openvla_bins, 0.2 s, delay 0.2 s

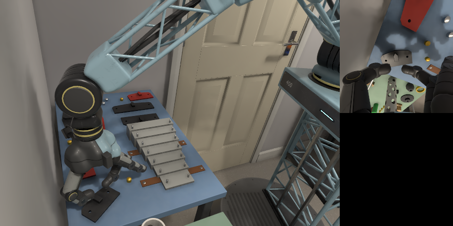R -177 193 602, -4 86 52, 65 -37 66, 24, tips 0 -25 158, 30 122 159, 0 23 160, -30 122 159. Camera 555, 11 -83 -54

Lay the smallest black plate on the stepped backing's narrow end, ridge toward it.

128 128 128 128 128 128 40 128 128 128 128 128 128 128 128 128 128 128 128
